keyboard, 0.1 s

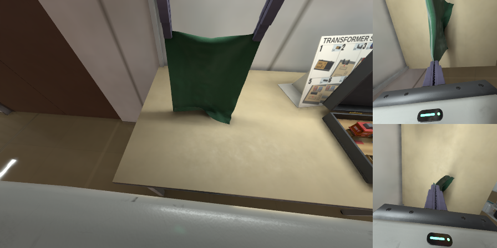R 205 139 415, 2 97 22, -7 22 -97, 2. L -55 142 439, 1 98 21, -9 21 -97, 2. Base. Head 6 54. Camera 1268, 0 81 58, 100 0 0

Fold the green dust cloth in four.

R> d1 r12 w5 i1 x1 L> a1 r13 w5 i1 x2
